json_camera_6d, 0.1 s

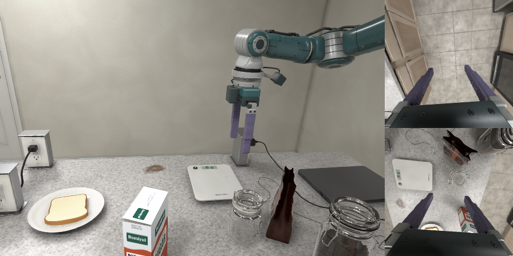R 116 30 641, -5 93 36, 15 36 -92, 80. L 110 275 -8, -4 93 36, 15 36 -92, 80. Camera 516, 4 -93 -36
{"right": {"position": [0.116, 0.030, 0.641], "rotation": [0.987, -0.013, 0.159, 0.153, 0.361, -0.920], "gripper": 0.080}, "left": {"position": [0.110, 0.275, -0.008], "rotation": [0.987, -0.013, 0.158, 0.152, 0.359, -0.921], "gripper": 0.080}}

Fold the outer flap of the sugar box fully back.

{"right": {"position": [0.116, 0.032, 0.641], "rotation": [0.987, -0.014, 0.159, 0.153, 0.361, -0.920], "gripper": 0.080}, "left": {"position": [0.110, 0.276, -0.008], "rotation": [0.987, -0.014, 0.158, 0.152, 0.360, -0.921], "gripper": 0.080}}
